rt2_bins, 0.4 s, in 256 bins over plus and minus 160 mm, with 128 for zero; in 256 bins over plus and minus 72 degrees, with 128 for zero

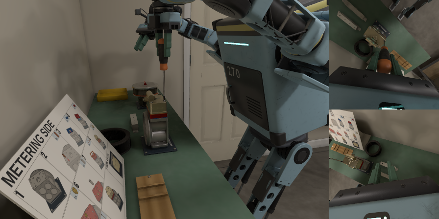R 466 -282 1212, 54 35 -77, 54 -84 0, 20. L 411 24 1212, 2 -1 -100, -47 88 -2, 29. Base. Camera 556 735 1276, -19 -92 -35, -98 21 -3

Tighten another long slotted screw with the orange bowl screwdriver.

0 128 128 128 128 128 128 210 129 128 135 128 129 137 229 128 128 128
